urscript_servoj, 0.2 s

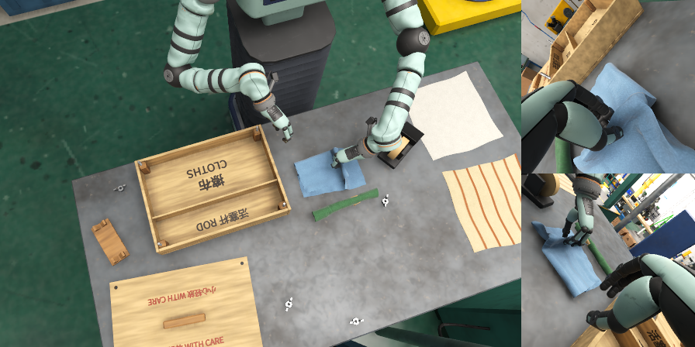R joints 15 32 -26 133 47 -95 55, 402 -136 982, 16 7 -98, 91 36 18, 30, tips 13 18 104, 18 61 105, 3 60 105. L joints 60 24 -60 57 116 -68 -44, 522 30 886, 0 -2 -100, 0 100 -2, 1, tips 13 -33 103, 17 -46 105, 3 -47 105. Torso joints 338. Base. Camera 849 -361 2091, -29 10 -95, 31 95 1
servoj([0.2587, 0.5637, -0.4549, 2.3143, 0.8281, -1.6635, 0.9668]) # right
rq_move(160) # right
set_thumb([0.013, 0.018, 0.104]) # right
set_index([0.018, 0.061, 0.105]) # right
set_middle([0.003, 0.060, 0.105]) # right
servoj([1.0479, 0.4262, -1.0536, 0.9912, 2.0192, -1.1796, -0.7742]) # left
rq_move(251) # left
set_thumb([0.013, -0.033, 0.103]) # left
set_index([0.017, -0.046, 0.105]) # left
set_middle([0.003, -0.047, 0.105]) # left
set_torso([0.338])
set_base([0.000, 0.000, 0.0000])

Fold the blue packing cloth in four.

rq_move(159) # right
set_middle([0.003, 0.061, 0.105]) # right
servoj([1.0354, 0.4035, -1.0475, 0.9481, 2.0145, -1.1732, -0.8122]) # left
rq_move(254) # left
set_thumb([0.013, -0.038, 0.102]) # left
set_index([0.017, -0.042, 0.103]) # left
set_middle([0.003, -0.045, 0.104]) # left
set_base([0.000, 0.000, -0.0005])
